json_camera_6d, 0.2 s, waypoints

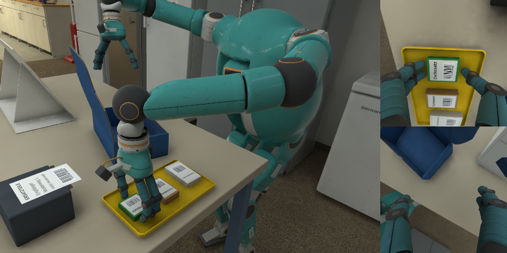R -267 -221 961, 2 98 20, -97 -3 23, 126, tips 0 -76 146, 12 74 147, -12 74 147. L -121 170 591, -7 90 44, -72 -34 60, 69, tips 0 43 145, 12 -43 147, -12 -43 146. Base. Camera 443, 7 -89 -45
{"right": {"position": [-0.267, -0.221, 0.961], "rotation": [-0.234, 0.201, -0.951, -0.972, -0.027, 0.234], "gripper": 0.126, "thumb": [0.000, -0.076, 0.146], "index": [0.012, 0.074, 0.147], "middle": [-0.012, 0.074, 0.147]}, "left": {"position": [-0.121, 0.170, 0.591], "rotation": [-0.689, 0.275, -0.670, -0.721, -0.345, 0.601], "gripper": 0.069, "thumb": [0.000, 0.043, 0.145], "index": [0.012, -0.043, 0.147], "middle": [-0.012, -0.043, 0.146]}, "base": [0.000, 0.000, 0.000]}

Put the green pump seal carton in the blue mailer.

{"right": {"position": [-0.267, -0.221, 0.960], "rotation": [-0.234, 0.201, -0.951, -0.972, -0.027, 0.234], "gripper": 0.126, "thumb": [0.000, -0.075, 0.146], "index": [0.012, 0.074, 0.146], "middle": [-0.012, 0.074, 0.146]}, "left": {"position": [-0.120, 0.173, 0.592], "rotation": [-0.690, 0.277, -0.669, -0.721, -0.345, 0.601], "gripper": 0.049, "thumb": [0.000, 0.038, 0.145], "index": [0.012, -0.037, 0.147], "middle": [-0.012, -0.037, 0.146]}, "base": [0.000, 0.000, 0.000]}
